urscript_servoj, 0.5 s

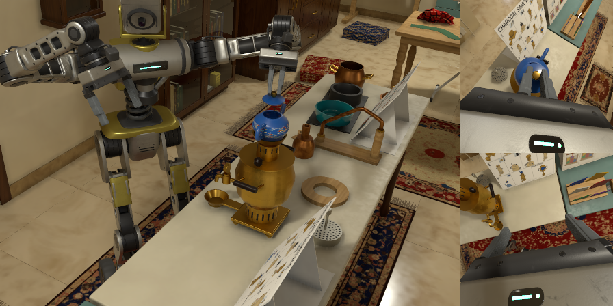R joints 115 46 -79 84 -78 91 10, 521 -202 477, 41 28 -87, 56 -83 0, 110. L joints 119 67 -88 104 -77 70 8, 495 251 454, 59 -39 -71, -55 -83 0, 16. Torso joints 406. Base. Camera 1635 -455 1056, -76 38 -52, 42 91 5
servoj([2.0147, 0.7959, -1.3769, 1.4710, -1.3658, 1.5888, 0.1684]) # right
rq_move(0) # right
servoj([2.0802, 1.1725, -1.5375, 1.8185, -1.3380, 1.2266, 0.1312]) # left
rq_move(217) # left
set_torso([0.406])
set_base([0.000, 0.000, 0.0000])

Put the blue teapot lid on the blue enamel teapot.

servoj([2.0059, 1.1448, -1.5614, 1.8168, -1.3917, 1.1291, 0.1434]) # left
rq_move(255) # left
set_base([0.000, 0.000, 0.0004])
